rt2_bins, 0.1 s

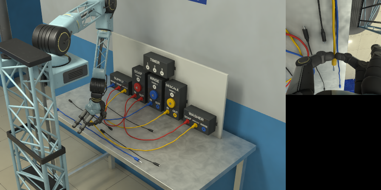R 351 110 43, -5 14 -99, -99 14 7, 1, tips 0 -10 157, 30 117 164, 0 14 159, -30 119 162. Camera -898 -1564 1382, 62 62 -48, 71 -71 0

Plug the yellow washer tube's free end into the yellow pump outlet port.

0 128 128 128 128 128 128 255 128 128 128 128 126 129 128 127 128 128 127 129
